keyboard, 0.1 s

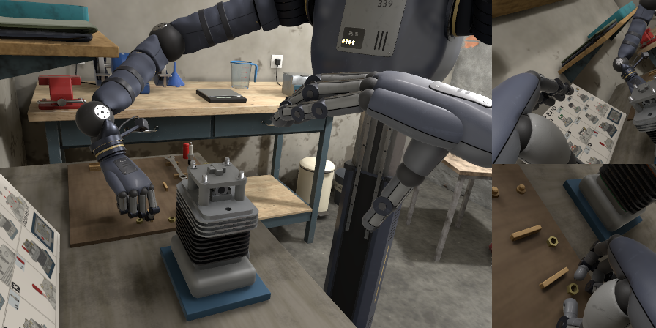R -197 410 692, 1 100 1, 80 0 -60, 12, tips 18 28 106, 18 67 108, 6 44 74, -10 41 66, -22 39 59. L 90 120 319, -51 76 39, 60 65 -47, 96, tips 15 12 123, 21 -106 124, 4 -107 125, -13 -107 121, -28 -103 103. Base. Camera 1286, 3 36 93, 100 -7 0

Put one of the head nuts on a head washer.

R> f4 s2 x1
